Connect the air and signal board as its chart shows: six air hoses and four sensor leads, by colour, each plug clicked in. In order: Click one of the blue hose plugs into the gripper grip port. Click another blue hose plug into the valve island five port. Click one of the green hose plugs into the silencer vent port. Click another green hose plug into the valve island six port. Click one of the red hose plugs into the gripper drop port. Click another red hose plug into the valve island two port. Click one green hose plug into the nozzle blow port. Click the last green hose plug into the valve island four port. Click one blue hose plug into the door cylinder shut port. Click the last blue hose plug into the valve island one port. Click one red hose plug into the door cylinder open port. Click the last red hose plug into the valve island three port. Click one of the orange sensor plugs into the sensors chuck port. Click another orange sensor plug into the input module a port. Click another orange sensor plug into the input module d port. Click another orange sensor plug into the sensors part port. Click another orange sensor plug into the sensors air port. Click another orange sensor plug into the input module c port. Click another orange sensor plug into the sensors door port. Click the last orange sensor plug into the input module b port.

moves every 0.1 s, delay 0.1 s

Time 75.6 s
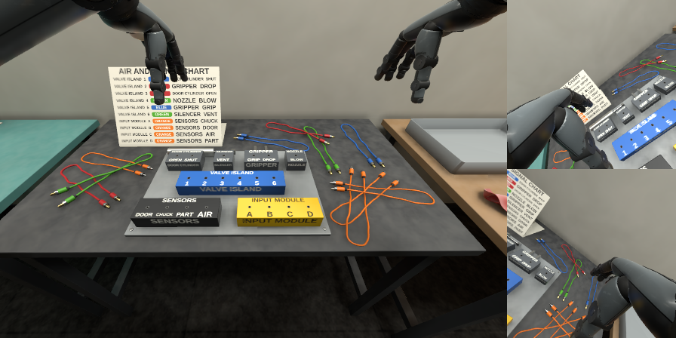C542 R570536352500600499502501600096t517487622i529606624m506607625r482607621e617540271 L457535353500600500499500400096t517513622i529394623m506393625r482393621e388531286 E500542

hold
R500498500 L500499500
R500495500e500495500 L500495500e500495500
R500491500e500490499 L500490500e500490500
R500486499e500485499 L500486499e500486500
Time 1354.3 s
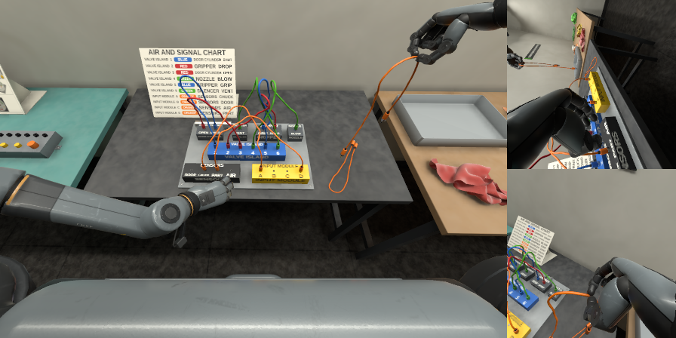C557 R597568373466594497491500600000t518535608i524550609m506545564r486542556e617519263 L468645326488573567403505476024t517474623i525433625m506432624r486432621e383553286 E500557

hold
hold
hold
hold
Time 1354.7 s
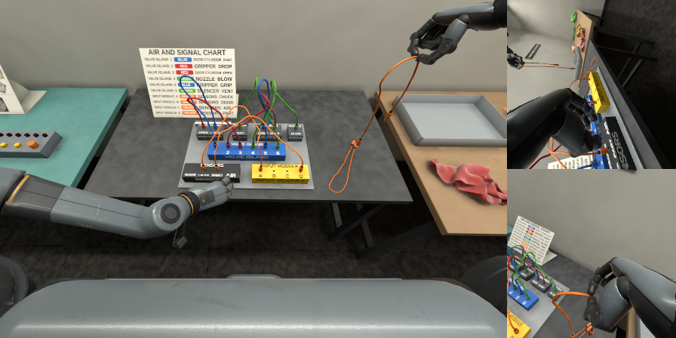C557 R597568373466594497491500600000t518535608i524550609m506545564r486542556e617519263 L468645326488573567403505476024t517473623i525433625m506432624r486432621e383553286 E500557

hold
hold
hold
hold
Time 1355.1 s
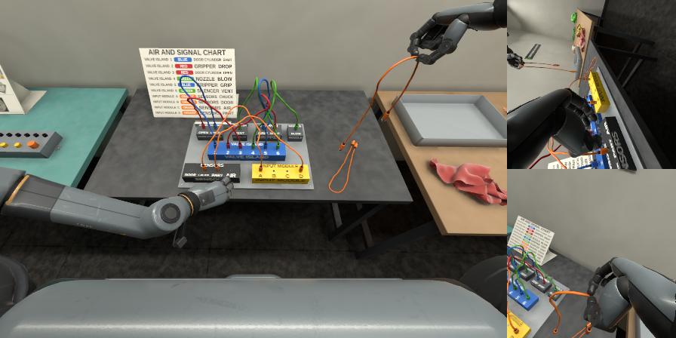C557 R597568373466594497491500600000t518535608i524550609m506545564r486542556e617519263 L468645326488573567403505476024t517474623i525433625m506432624r486432621e383553286 E500557

hold
hold
hold
hold
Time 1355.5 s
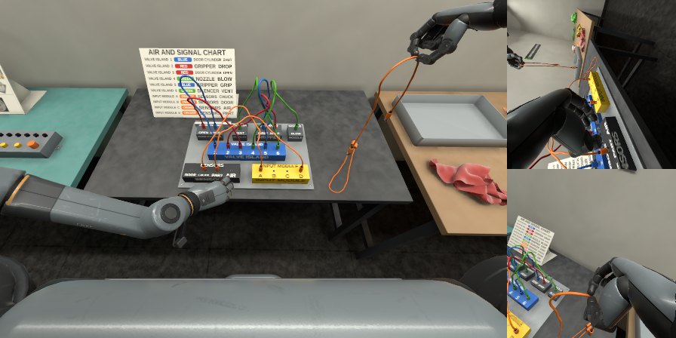C557 R597568373466594497491500600000t518535608i524550609m506545564r486542556e617519263 L468645326488573567403505476024t517474623i525433625m506432624r486432621e383553286 E500557

hold
hold
hold
hold
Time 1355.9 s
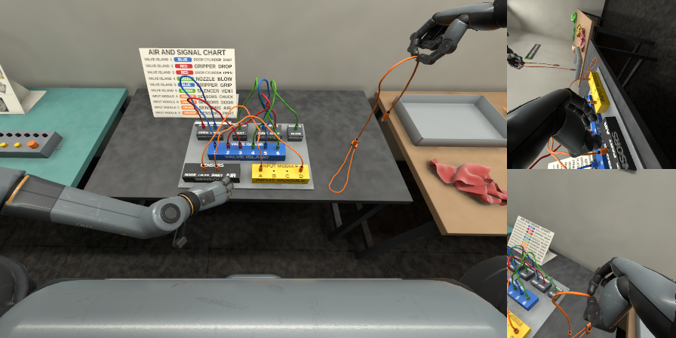C557 R597568373466594497491500600000t518535608i524550609m506545564r486542556e617519263 L468645326488573567403505476024t517474623i525433625m506432624r486432621e383553286 E500557

hold
hold
hold
hold
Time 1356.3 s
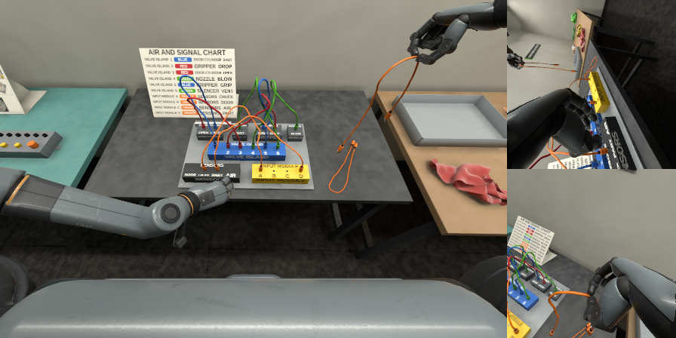C557 R597568373466594497491500600000t518535608i524550609m506545564r486542556e617519263 L468645326488573567403505476024t517474623i525433625m506432624r486432621e383553286 E500557

hold
hold
hold
hold
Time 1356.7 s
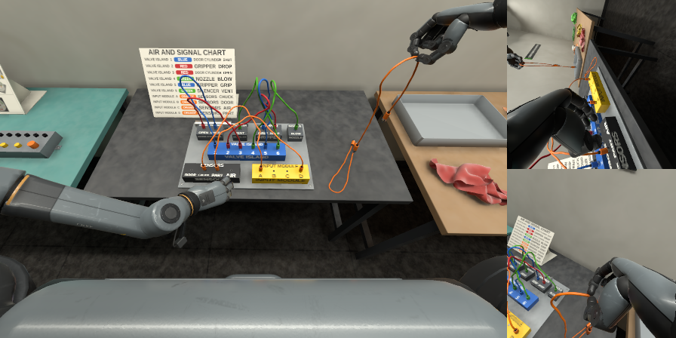C557 R597568373466594497491500600000t518535608i524550609m506545564r486542556e617519263 L468645326488573567403505476024t517474623i525433625m506432624r486432621e383553286 E500557

hold
hold
hold
hold
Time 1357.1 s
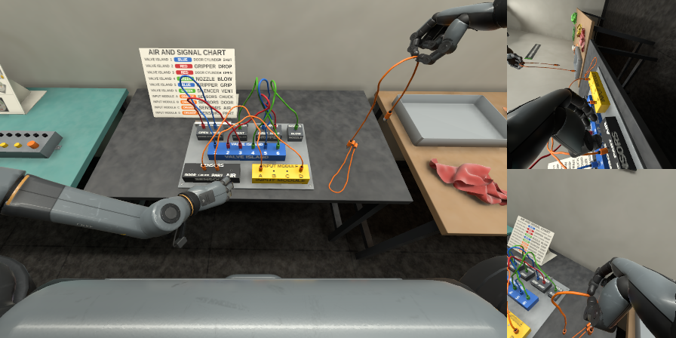C557 R597568373466594497491500600000t518535608i524550609m506545564r486542556e617519263 L468645326488573567403505476024t517474623i525433625m506432624r486432621e383553286 E500557

hold
hold
hold
hold
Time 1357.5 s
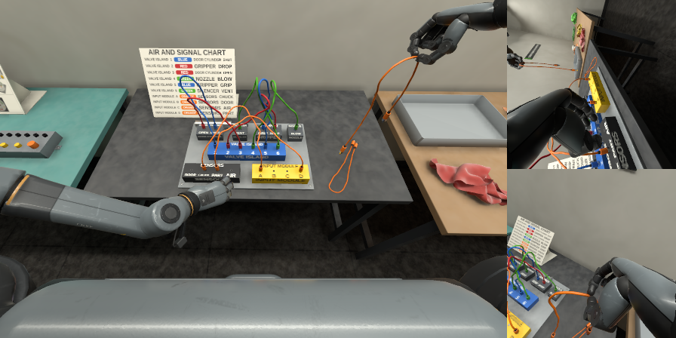C557 R597568373466594497491500600000t518535608i524550609m506545564r486542556e617519263 L468645326488573567403505476024t517474623i525433625m506432624r486432621e383553286 E500557

hold
hold
hold
hold
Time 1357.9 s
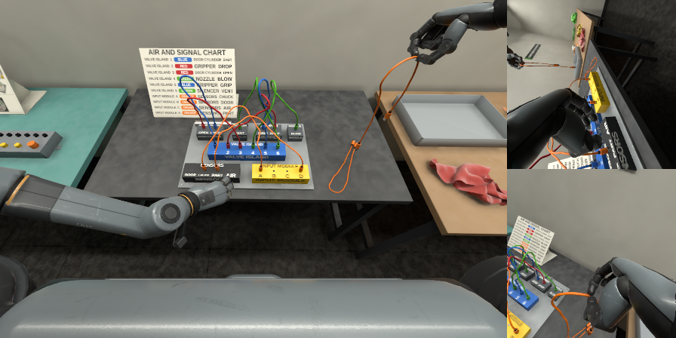C557 R597568373466594497491500600000t518535608i524550609m506545564r486542556e617519263 L468645326488573567403505476024t517474623i525433625m506432624r486432621e383553286 E500557

hold
hold
hold
hold
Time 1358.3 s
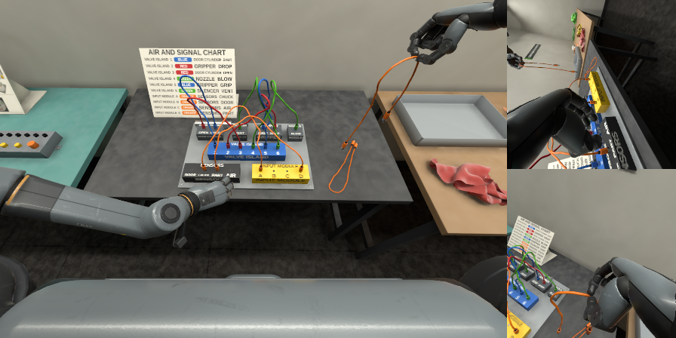C557 R597568373466594497491500600000t518535608i524550609m506545564r486542556e617519263 L468645326488573567403505476024t517474623i525433625m506432624r486432621e383553286 E500557

hold
hold
hold
hold
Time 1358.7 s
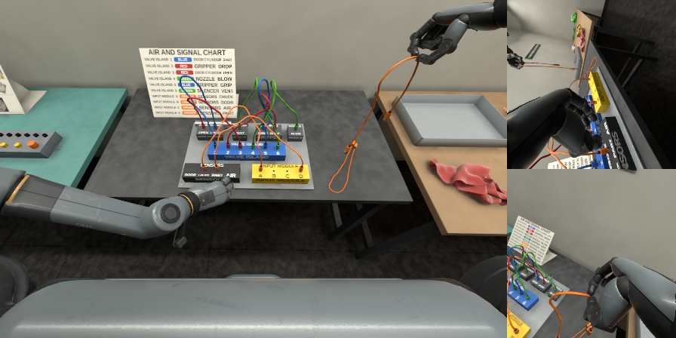C557 R597568373466594497491500600000t518535608i524550609m506545564r486542556e617519263 L468645326488573567403505476024t517474623i525433625m506432624r486432621e383553286 E500557

hold
hold
hold
hold
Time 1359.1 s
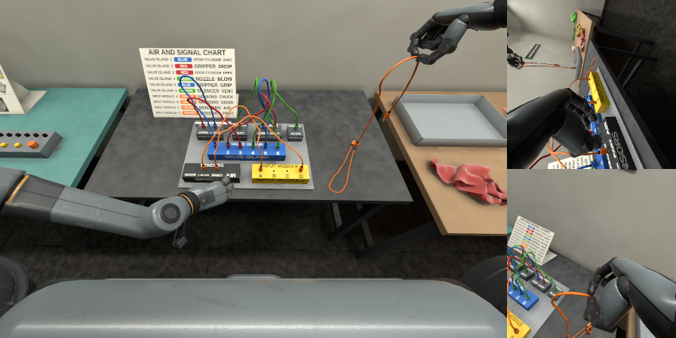C557 R597568373466594497491500600000t518535608i524550609m506545564r486542556e617519263 L468645326488573567403505476024t517474623i525433625m506432624r486432621e383553286 E500557

hold
hold
hold
hold
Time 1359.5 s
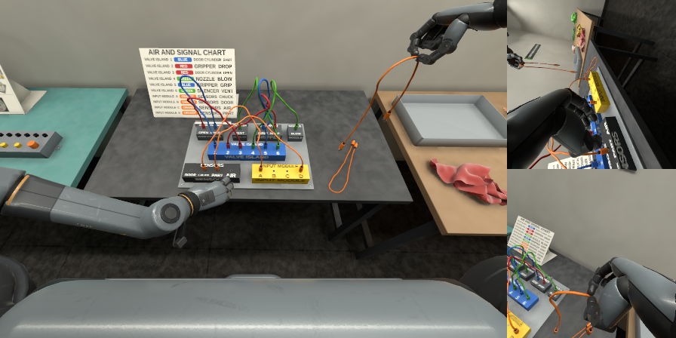C557 R597568373466594497491500600000t518535608i524550609m506545564r486542556e617519263 L468645326488573567403505476024t517474623i525433625m506432624r486432621e383553286 E500557

hold
hold
hold
hold
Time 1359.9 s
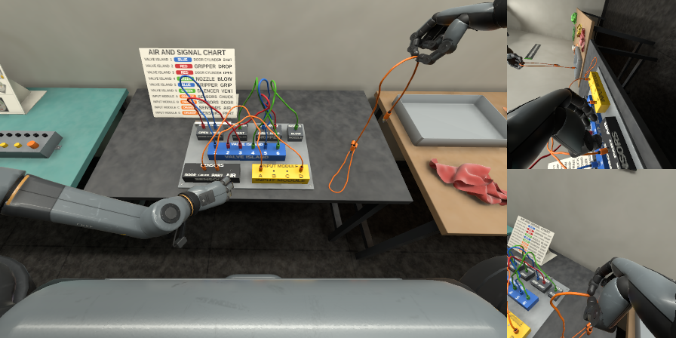C557 R597568373466594497491500600000t518535608i524550609m506545564r486542556e617519263 L468645326488573567403505476024t517474623i525433625m506432624r486432621e383553286 E500557

hold
hold
hold
hold
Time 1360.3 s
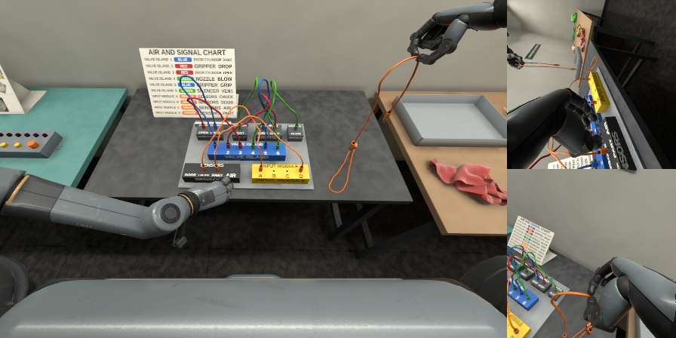C557 R597568373466594497491500600000t518535608i524550609m506545564r486542556e617519263 L468645326488573567403505476024t517474623i525433625m506432624r486432621e383553286 E500557

hold
hold
hold
hold
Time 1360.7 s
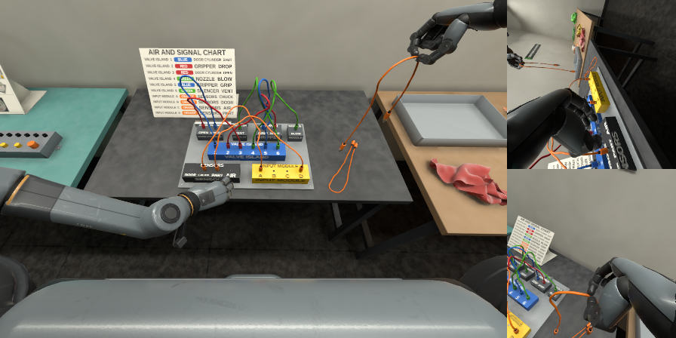C557 R597568373466594497491500600000t518535608i524550609m506545564r486542556e617519263 L468645326488573567403505476024t517474623i525433625m506432624r486432621e383553286 E500557

hold
hold
hold
hold
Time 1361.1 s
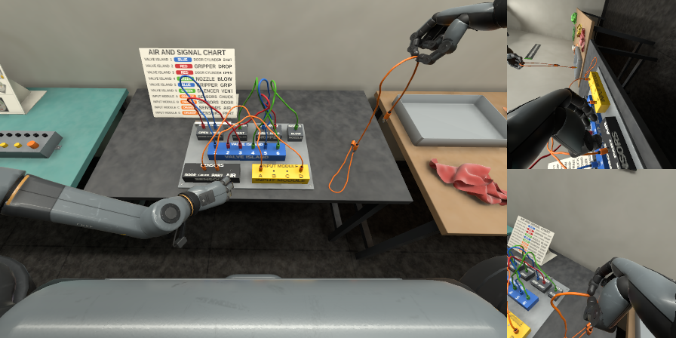C557 R597568373466594497491500600000t518535608i524550609m506545564r486542556e617519263 L468645326488573567403505476024t517474623i525433625m506432624r486432621e383553286 E500557

hold
hold
hold
hold
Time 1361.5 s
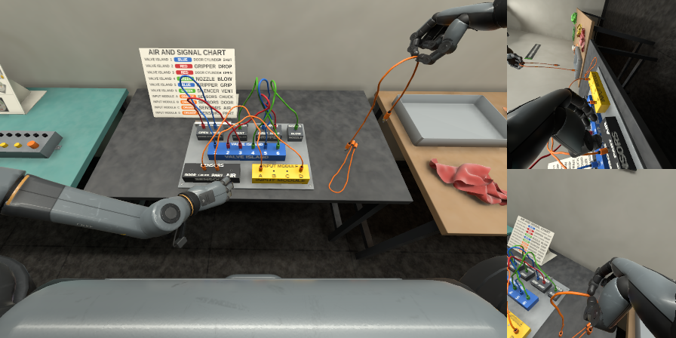C557 R597568373466594497491500600000t518535608i524550609m506545564r486542556e617519263 L468645326488573567403505476024t517474623i525433625m506432624r486432621e383553286 E500557

hold
hold
hold
hold
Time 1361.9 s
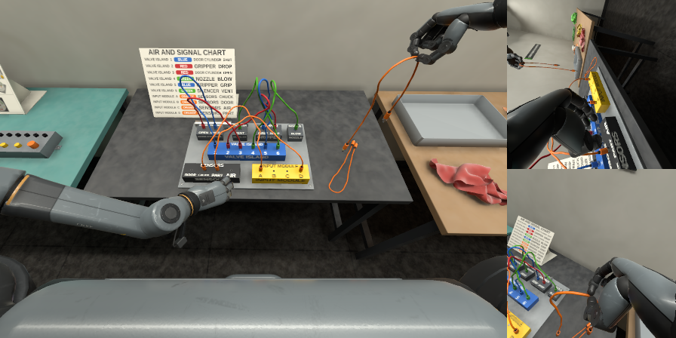C557 R597568373466594497491500600000t518535608i524550609m506545564r486542556e617519263 L468645326488573567403505476024t517474623i525433625m506432624r486432621e383553286 E500557

hold
hold
hold
hold
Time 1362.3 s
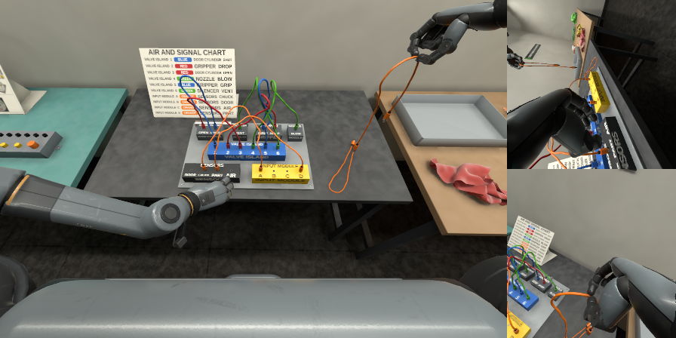C557 R597568373466594497491500600000t518535608i524550609m506545564r486542556e617519263 L468645326488573567403505476024t517474623i525433625m506432624r486432621e383553286 E500557

hold
hold
hold
hold
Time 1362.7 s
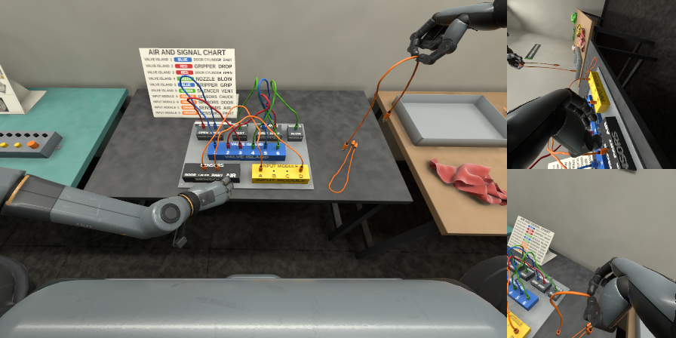C557 R597568373466594497491500600000t518535608i524550609m506545564r486542556e617519263 L468645326488573567403505476024t517474623i525433625m506432624r486432621e383553286 E500557

hold
hold
hold
hold
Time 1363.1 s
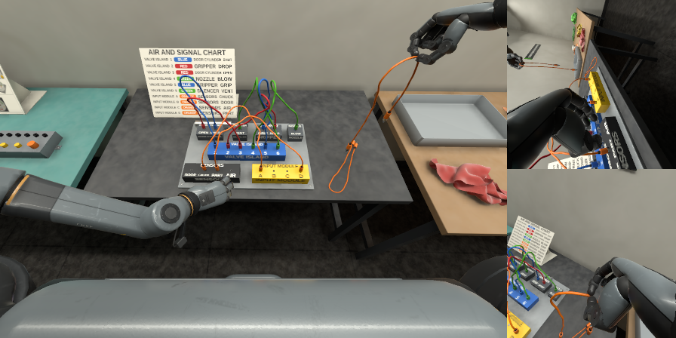C557 R597568373466594497491500600000t518535608i524550609m506545564r486542556e617519263 L468645326488573567403505476024t517474623i525433625m506432624r486432621e383553286 E500557

hold
hold
hold
hold
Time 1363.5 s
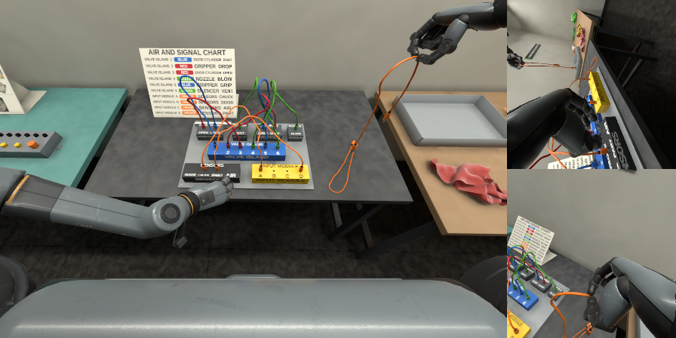C557 R597568373466594497491500600000t518535608i524550609m506545564r486542556e617519263 L468645326488573567403505476024t517474623i525433625m506432624r486432621e383553286 E500557

hold
hold
hold
hold
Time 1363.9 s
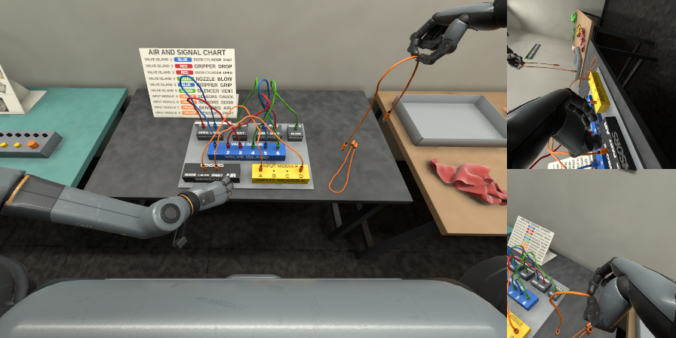C557 R597568373466594497491500600000t518535608i524550609m506545564r486542556e617519263 L468645326488573567403505476024t517474623i525433625m506432624r486432621e383553286 E500557

hold
hold
hold
hold
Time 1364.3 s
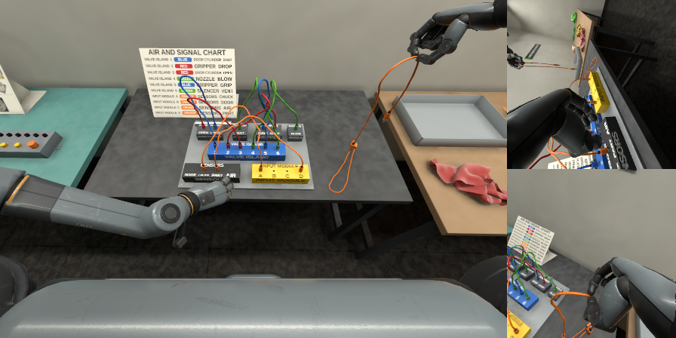C557 R597568373466594497491500600000t518535608i524550609m506545564r486542556e617519263 L468645326488573567403505476024t517474623i525433625m506432624r486432621e383553286 E500557

hold
hold
hold
hold
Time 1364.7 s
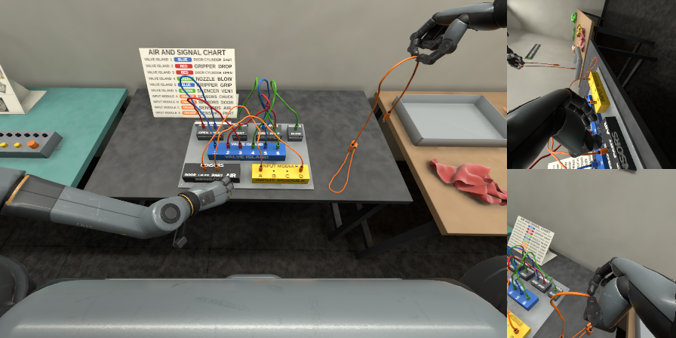C557 R597568373466594497491500600000t518535608i524550609m506545564r486542556e617519263 L468645326488573567403505476024t517474623i525433625m506432624r486432621e383553286 E500557

hold
hold
hold
hold
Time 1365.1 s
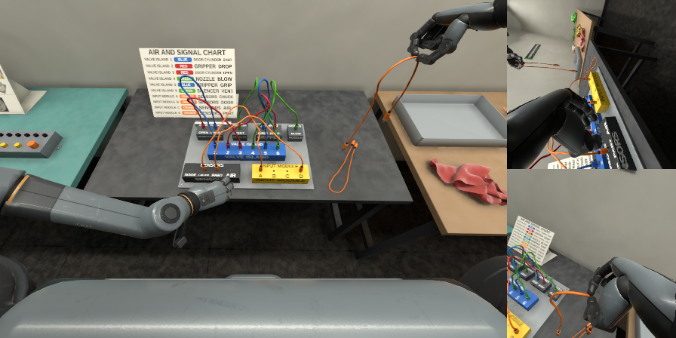C557 R597568373466594497491500600000t518535608i524550609m506545564r486542556e617519263 L468645326488573567403505476024t517474623i525433625m506432624r486432621e383553286 E500557

hold
hold
hold
hold
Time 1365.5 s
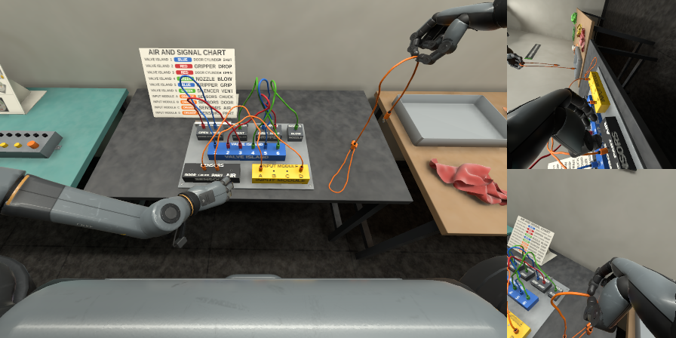C557 R597568373466594497491500600000t518535608i524550609m506545564r486542556e617519263 L468645326488573567403505476024t517474623i525433625m506432624r486432621e383553286 E500557

hold
hold
hold
hold
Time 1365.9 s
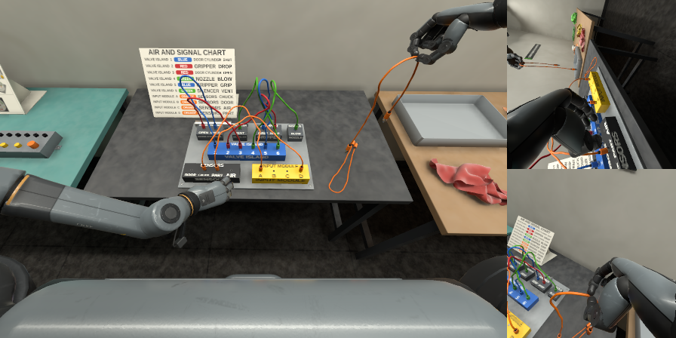C557 R597568373466594497491500600000t518535608i524550609m506545564r486542556e617519263 L468645326488573567403505476024t517474623i525433625m506432624r486432621e383553286 E500557

hold
hold
hold
hold
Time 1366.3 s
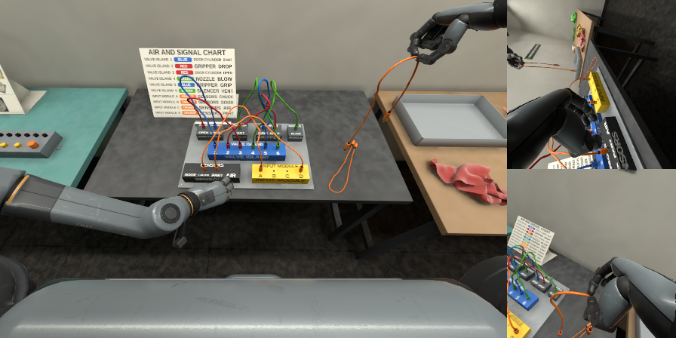C557 R597568373466594497491500600000t518535608i524550609m506545564r486542556e617519263 L468645326488573567403505476024t517474623i525433625m506432624r486432621e383553286 E500557

hold
hold
hold
hold
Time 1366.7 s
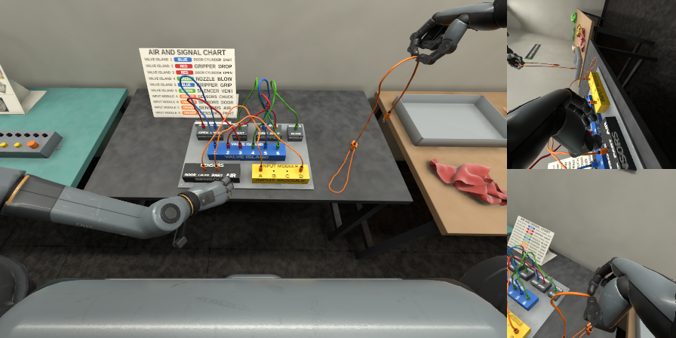C557 R597568373466594497491500600000t518535608i524550609m506545564r486542556e617519263 L468645326488573567403505476024t517474623i525433625m506432624r486432621e383553286 E500557

hold
hold
hold
hold
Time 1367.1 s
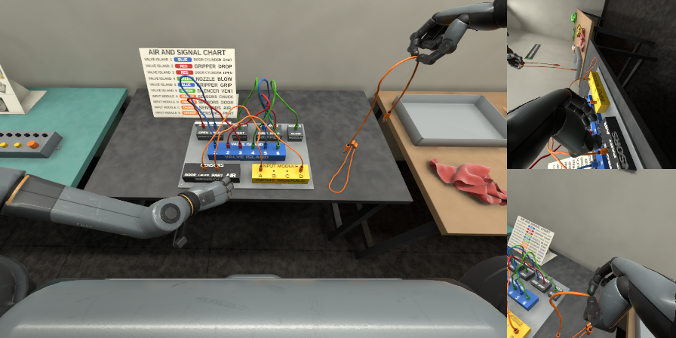C557 R597568373466594497491500600000t518535608i524550609m506545564r486542556e617519263 L468645326488573567403505476024t517474623i525433625m506432624r486432621e383553286 E500557

hold
hold
hold
hold
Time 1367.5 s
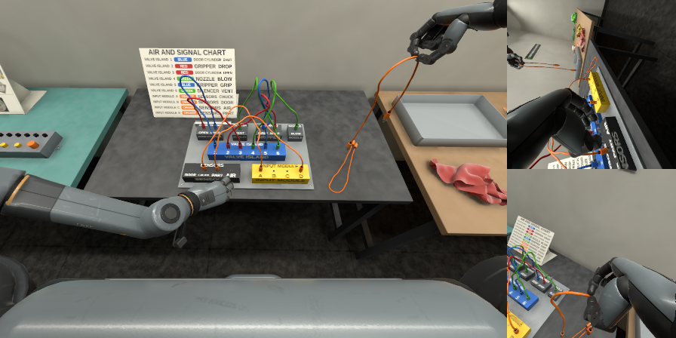C557 R597568373466594497491500600000t518535608i524550609m506545564r486542556e617519263 L468645326488573567403505476024t517474623i525433625m506432624r486432621e383553286 E500557

hold
hold
hold
hold
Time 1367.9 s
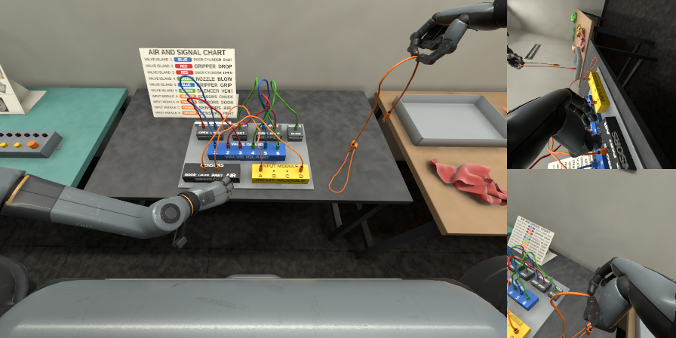C557 R597568373466594497491500600000t518535608i524550609m506545564r486542556e617519263 L468645326488573567403505476024t517474623i525433625m506432624r486432621e383553286 E500557

hold
hold
hold
hold
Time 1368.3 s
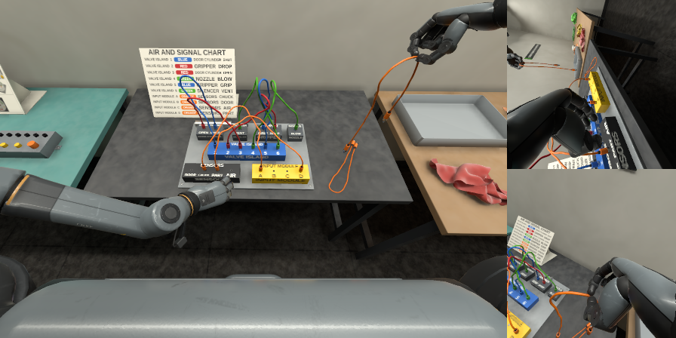C557 R597568373466594497491500600000t518535608i524550609m506545564r486542556e617519263 L468645326488573567403505476024t517474623i525433625m506432624r486432621e383553286 E500557

hold
hold
hold
hold
